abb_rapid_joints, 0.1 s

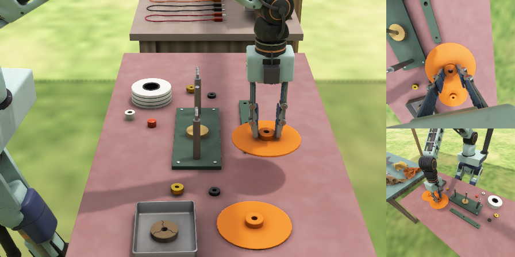R joints 4 52 24 74 -22 58 -70, 633 104 128, 1 0 -100, 100 6 1, 37. Torso joints 395. Base. Camera 570 -1074 805, -7 86 -50, 100 8 -1
MoveAbsJ [3.8,52.4,23.5,73.7,-22.2,57.6,-70.3], vmax, fine, tool0;
g_MoveTo 37.3;
Set_torso [395.2];
Set_base [0.0,0.0,0.0];

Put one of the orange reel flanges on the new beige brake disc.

MoveAbsJ [2.7,46.6,24.6,78.1,-20.8,59.4,-67.8], vmax, fine, tool0;
g_MoveTo 28.1;
Set_base [-0.1,-0.1,0.0];
